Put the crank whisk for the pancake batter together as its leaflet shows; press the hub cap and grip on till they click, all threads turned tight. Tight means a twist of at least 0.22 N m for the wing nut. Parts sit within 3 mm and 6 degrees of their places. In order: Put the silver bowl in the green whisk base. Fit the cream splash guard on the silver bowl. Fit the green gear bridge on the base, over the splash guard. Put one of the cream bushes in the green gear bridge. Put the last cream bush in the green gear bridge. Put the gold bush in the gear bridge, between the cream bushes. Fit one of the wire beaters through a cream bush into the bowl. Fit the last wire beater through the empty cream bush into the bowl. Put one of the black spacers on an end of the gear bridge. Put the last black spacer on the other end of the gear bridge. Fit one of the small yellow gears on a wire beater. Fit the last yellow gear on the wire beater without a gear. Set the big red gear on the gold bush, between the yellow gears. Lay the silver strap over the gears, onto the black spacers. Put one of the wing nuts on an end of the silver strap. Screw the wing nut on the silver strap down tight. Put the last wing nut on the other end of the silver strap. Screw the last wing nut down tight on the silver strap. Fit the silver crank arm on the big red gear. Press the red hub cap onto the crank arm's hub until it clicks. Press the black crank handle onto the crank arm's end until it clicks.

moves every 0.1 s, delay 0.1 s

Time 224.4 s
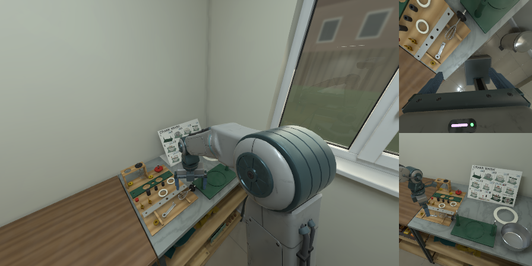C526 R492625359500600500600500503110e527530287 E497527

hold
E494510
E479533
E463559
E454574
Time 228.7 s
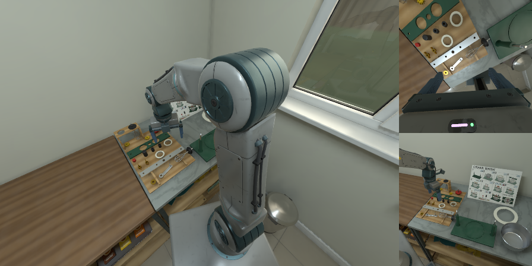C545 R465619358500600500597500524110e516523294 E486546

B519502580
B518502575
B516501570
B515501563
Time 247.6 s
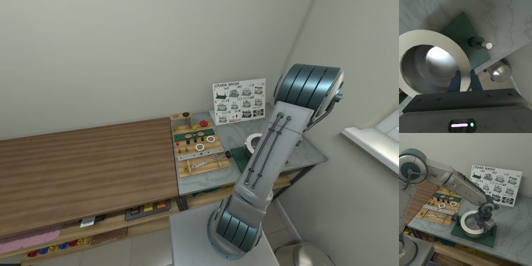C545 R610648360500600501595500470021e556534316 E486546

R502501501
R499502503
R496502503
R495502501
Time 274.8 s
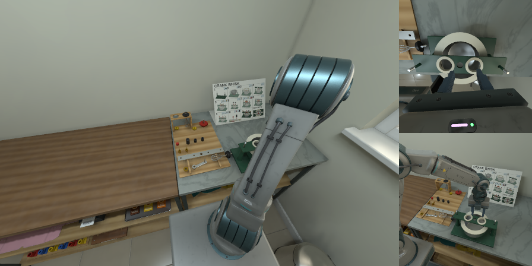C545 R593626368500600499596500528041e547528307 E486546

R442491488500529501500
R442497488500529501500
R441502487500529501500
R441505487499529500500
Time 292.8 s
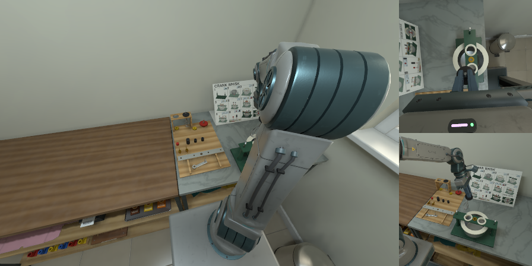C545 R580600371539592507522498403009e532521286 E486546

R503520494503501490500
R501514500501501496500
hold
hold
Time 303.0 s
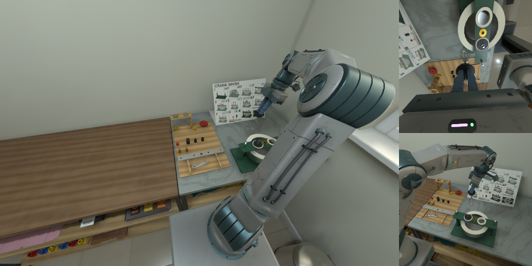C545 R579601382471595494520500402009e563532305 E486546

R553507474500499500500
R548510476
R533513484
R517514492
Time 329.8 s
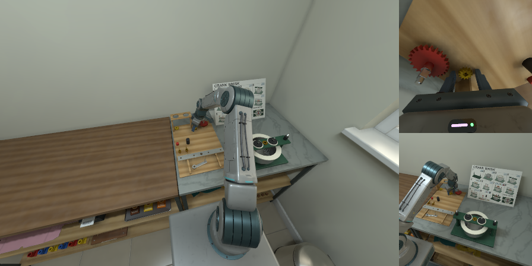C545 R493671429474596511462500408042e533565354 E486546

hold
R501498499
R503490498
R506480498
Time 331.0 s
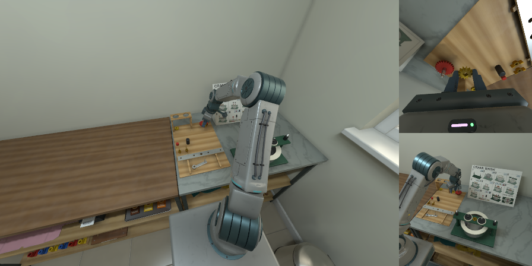C545 R512649416473596511463500407032e545548339 E486546

R546479467500498500500e523479464
R547480467
R546481467499498500500
R546482466
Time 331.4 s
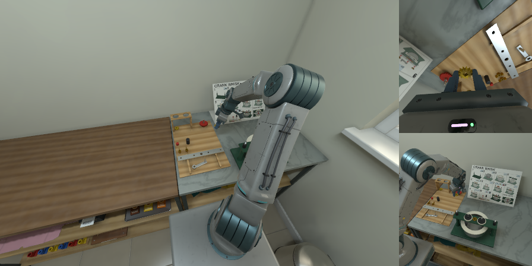C545 R529642404473596511465500406032e553538324 E486546

R547482466
R547482466500499500500
R546484466500498500500
R547485466e505490471
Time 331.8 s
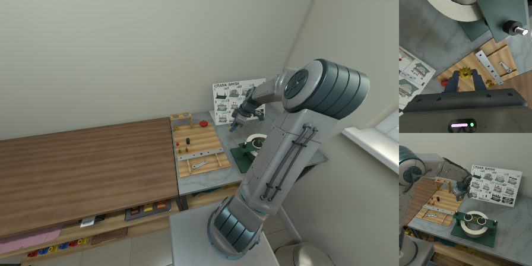C545 R550633388472595510466500406032e557531309 E486546

R547486466499499500500e505492473
R547487465499498500500e503494476
R545491467e502496480
R541495470e504497484
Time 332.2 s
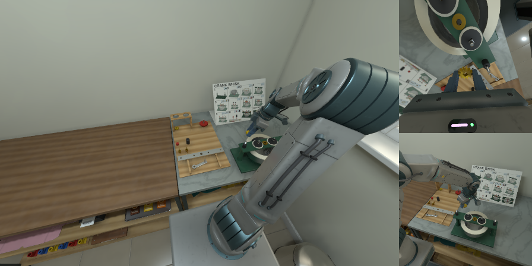C545 R569627373472595509469500405032e558528297 E486546

R529504479
R515510489500499499500
R505509497
hold
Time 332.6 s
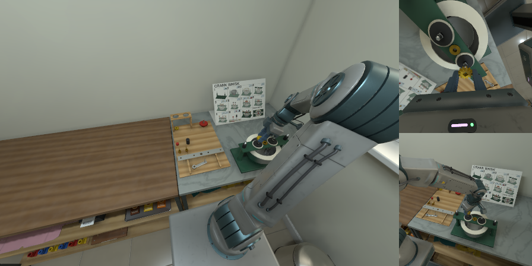C545 R579629365472596509470500405032e560528293 E486546

hold
hold
R500501500
R500502500
R499504500500501501500
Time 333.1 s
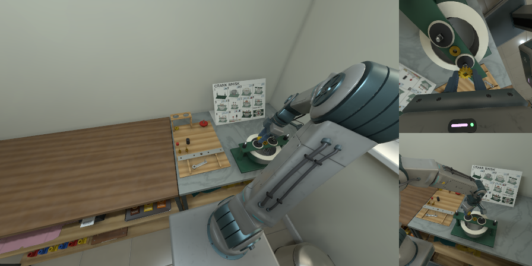C545 R580630365472596509470500405032e561528293 E486546

R499505500
R500506500
R500506500
R500506500
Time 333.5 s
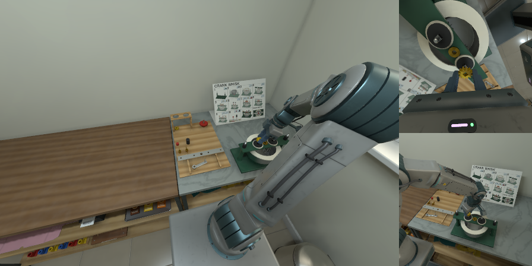C545 R580632365471595509469500405032e562528294 E486546

R500505500
R500505500
R500505500
R500506500
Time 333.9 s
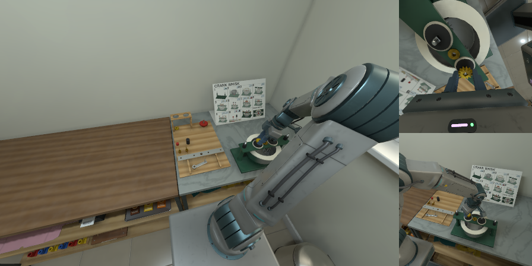C545 R580634365471595509469500405032e563529295 E486546

R500506500
R500506500
R500505500
R500505500
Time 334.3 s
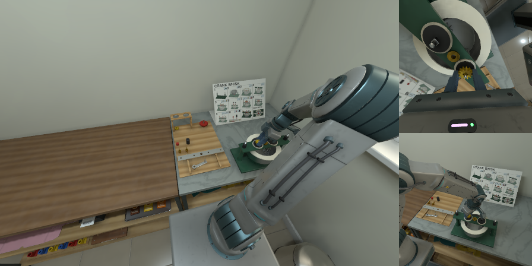C545 R580636365471595509469500405032e564530295 E486546

hold
hold
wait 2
R500500501
hold
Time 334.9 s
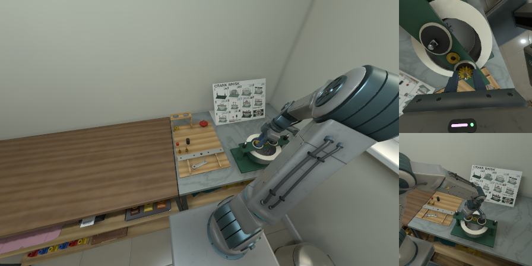C545 R580638365471595509469500405032e564530296 E486546

R500500500499500500511
hold
R501498500500500500500
R504490499
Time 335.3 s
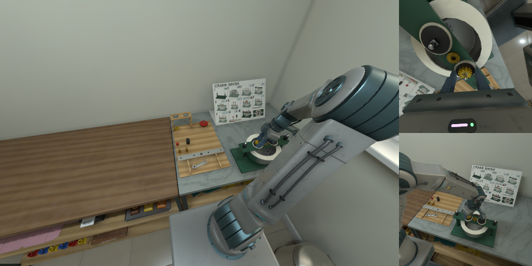C545 R580638365471595508469499405043e565530296 E486546

R505479499
R498470502502502502500
R487467507504504503500
R468475515505506505500
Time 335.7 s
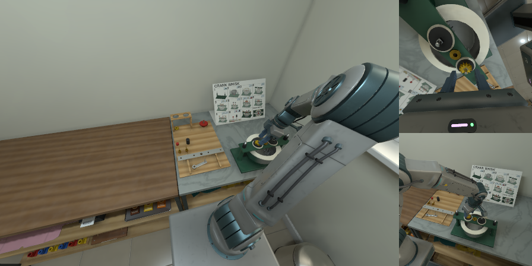C545 R580630365471595510468500405043e561528294 E486546

R452486522505508506481e484494495
R443498526506508508500
R443503526506508508500
R442507525506508508500
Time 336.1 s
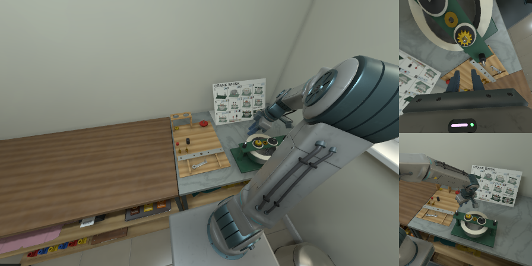C545 R563623374465591520458504409024e554525292 E486546

R443510525506508508500
R443513525506508508500
R444514526506508509500
R444515526506508509500
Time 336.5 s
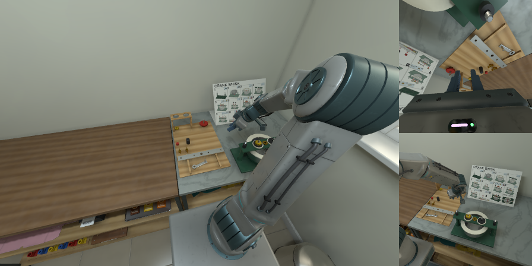C545 R543626383459586531449506414024e552526296 E486546

R445516525506507509500e518513524
R446517525505507509500e525519530
R446518526505507510500e531526536
R446520526505507510500
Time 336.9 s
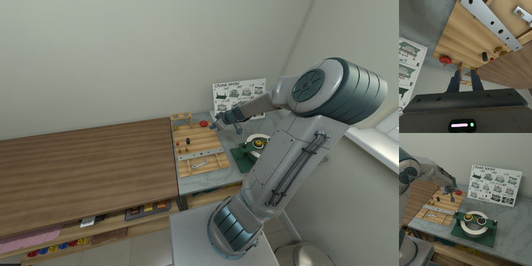C545 R517634395452577543438505421024e559531306 E486546

R447522525505507509500
R449522525505507509500
R450523525505506509500
R451525526
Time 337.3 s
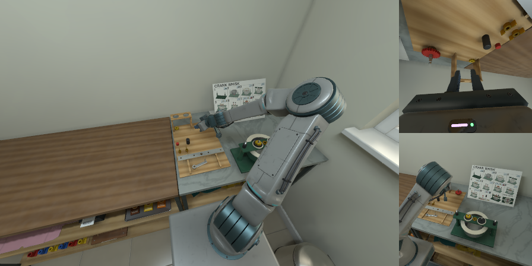C545 R498642405448568551432502427024e574550325 E486546

R452529525
R455532523
R462533521
R475528518
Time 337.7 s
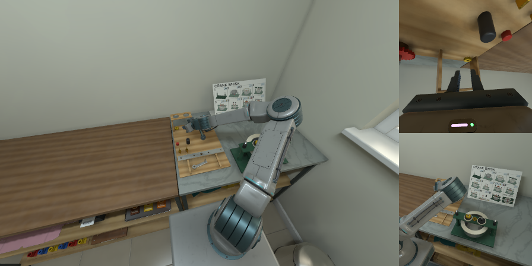C545 R478653415446563555429500430024e573573346 E486546

R484521513
R493511507
hold
hold
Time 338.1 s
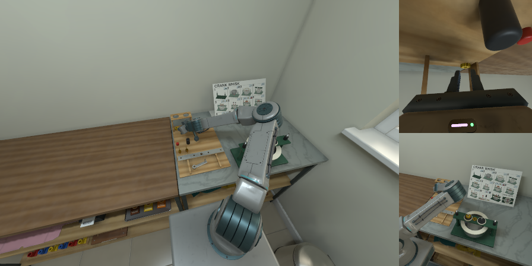C545 R468663422446563555429501430024e567583354 E486546

R500500500
R499501501
R496506504500500501500
R492511508
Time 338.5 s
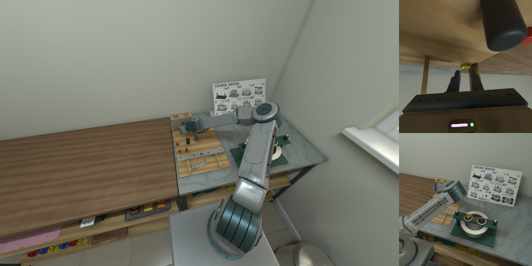C545 R467664422446563556429501430024e567583354 E486546

R490514510
R489512510
R491510508
R494508507
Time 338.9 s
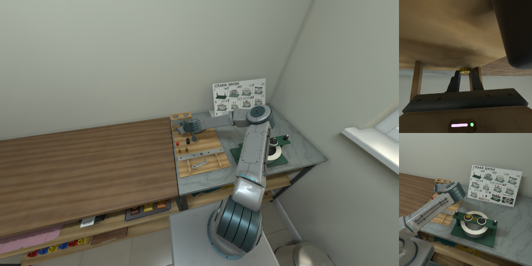C545 R463669426445563555429500430024e564589357 E486546

R496504505
R497501503
hold
hold
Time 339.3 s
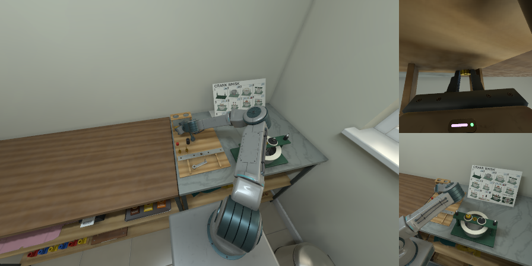C545 R462670428445563556429500430024e561591359 E486546

R500500500500501500488
hold
hold
hold
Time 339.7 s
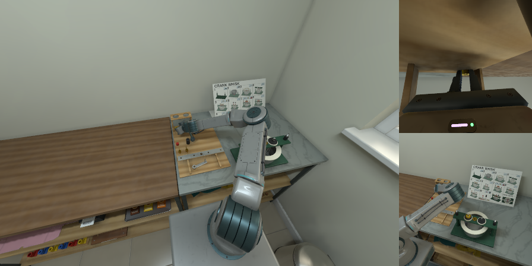C545 R462670428446563556428500430017e561591359 E486546

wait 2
R505494494
R511487489
R515483486
R516483485
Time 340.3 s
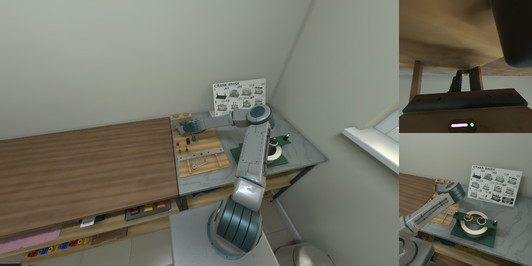C545 R464667425446563556428500430017e563589358 E486546

R521482484
R531480483500501500500
R542477481500502500500
R550476478500503500500
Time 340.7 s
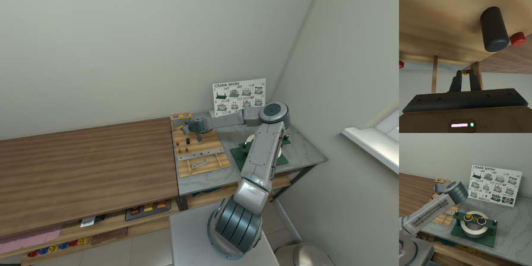C545 R475659418446562557427500431017e572581350 E486546

R554476477499503500500
R554476478499503500500
R554477479500503500500
R555478478500503500500
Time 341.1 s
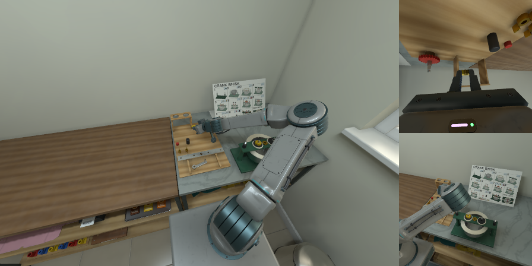C545 R497649409449563559424500435017e586568332 E486546

R556478478500503500500
R556478479499503500500
R556479479500503500500
R556479479500503500500
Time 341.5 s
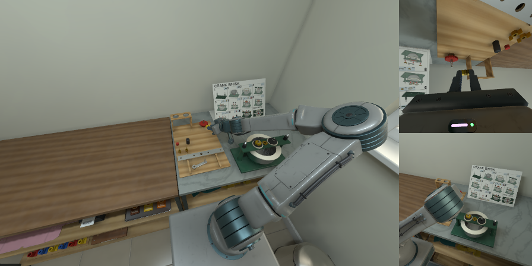C545 R517641400452563561421500438017e592555309 E486546

R557479479500503500500
R556480479500502500500
R557481479500503500500
R558482480500503500500
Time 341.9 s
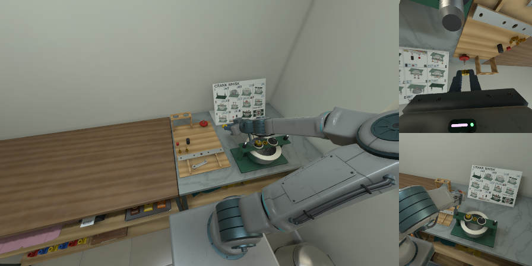C545 R543631390454562563419500442017e589543287 E486546

R558483480500503500500e487488467
R559483480500503500500
R559485478500503500500
R559487478500503501500
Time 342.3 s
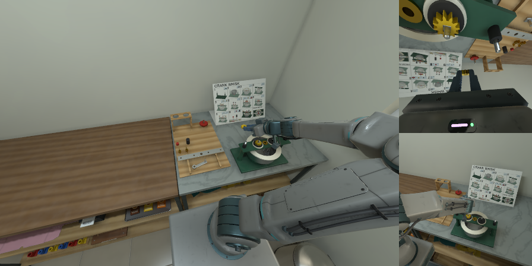C545 R567624381458562566416500446017e582537273 E486546

R559491479500503501500
R559494479500503500500e507506485
R556503480500503500500
R549512482500503500500
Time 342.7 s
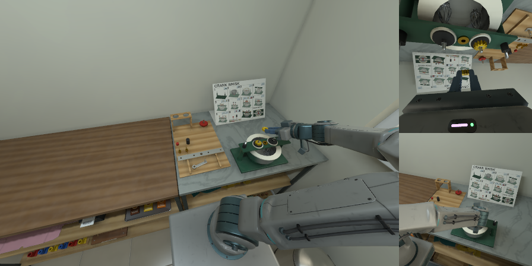C545 R592620371460562567414499449017e582537265 E486546

R532520489
R514521496500501500500
R502514500
hold
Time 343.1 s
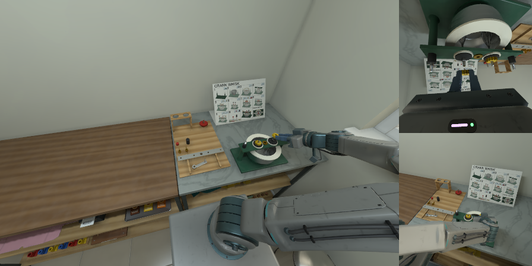C545 R603627367461562568413499451017e589543263 E486546

hold
hold
R500500500
R501502500500501499500
R502504500500502499500
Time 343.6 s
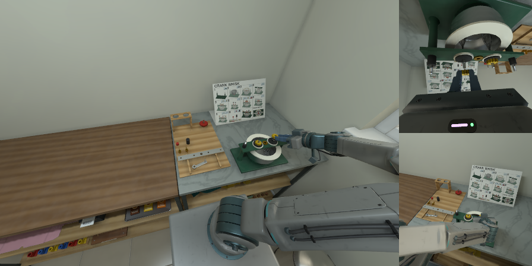C545 R603629367461562568412499452017e590544263 E486546

R501505500
R500505500
R500506500
R500506500
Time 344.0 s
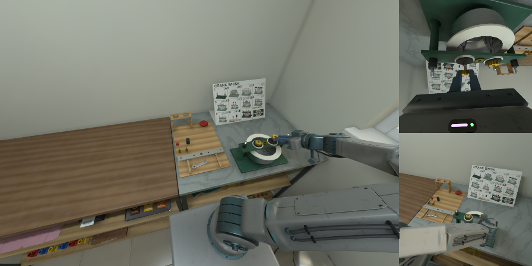C545 R603630367463562569412500453017e591544263 E486546

R500506500
R500505500
R500505500
R500506500
